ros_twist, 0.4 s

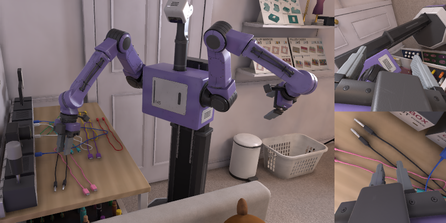R 584 -184 98, 25 0 -97, 18 -98 4, 27. L 34 438 304, -47 -57 -67, 69 24 -69, 94. Base. Camera 1177 722 675, -77 -53 -36, -59 81 5

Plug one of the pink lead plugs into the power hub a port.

right_twist: {linear: {x: 0.048, y: 0.216, z: 0.038}, angular: {x: 0.20, y: -0.09, z: 1.73}}
right_gripper: {position: 0.027}
left_twist: {linear: {x: 0.000, y: 0.000, z: 0.000}, angular: {x: 0.00, y: 0.00, z: 0.00}}
left_gripper: {position: 0.094}
cmd_vel: {linear: {x: 0.000, y: 0.000}, angular: {z: 0.000}}
